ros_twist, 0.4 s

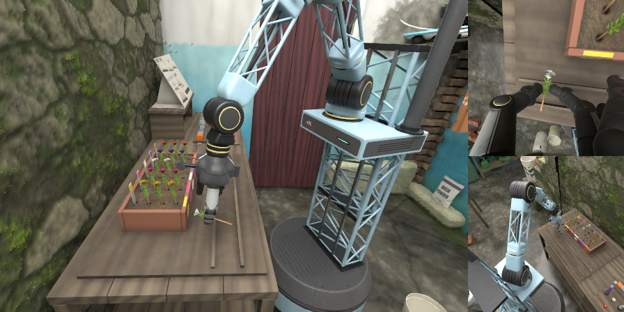R 693 244 114, 16 11 -98, -23 -96 -14, 10, tips 0 -18 176, 30 115 164, 0 16 178, -30 116 164. Camera 812 753 553, -31 -84 -44, -94 33 4

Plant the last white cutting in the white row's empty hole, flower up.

twist: {linear: {x: 0.028, y: -0.239, z: 0.093}, angular: {x: -0.05, y: -0.86, z: -0.13}}
gripper: {position: 0.000}
thumb: {thumb_x: 0.000, thumb_y: 0.000, thumb_z: 0.000}
index: {index_x: 0.000, index_y: 0.000, index_z: 0.000}
middle: {middle_x: 0.000, middle_y: 0.000, middle_z: 0.000}
ring: {ring_x: 0.000, ring_y: 0.000, ring_z: 0.000}
